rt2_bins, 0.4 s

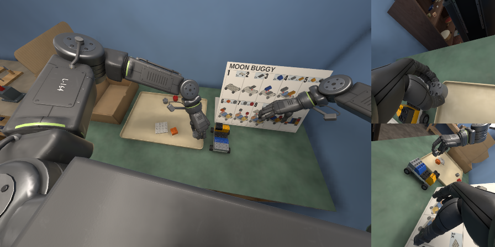R 489 -283 130, 0 0 -100, -11 99 0, 80, tips 13 -7 104, 18 85 106, 3 85 106, -11 86 102, -23 83 88. L 366 24 98, 0 1 -100, 68 73 1, 24, tips 13 -19 105, 20 -56 105, 5 -55 105, -8 -35 47, -18 -35 43. Camera 120 14 583, 50 12 -86, 23 -97 0

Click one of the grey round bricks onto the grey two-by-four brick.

0 128 128 128 128 128 128 2 128 128 128 128 128 128 128 128 128 128 128 128 128 128 128 121 74 120 127 127 133 224 128 128 128 128 128 128 128 128 128 128 128 128 128 128 128
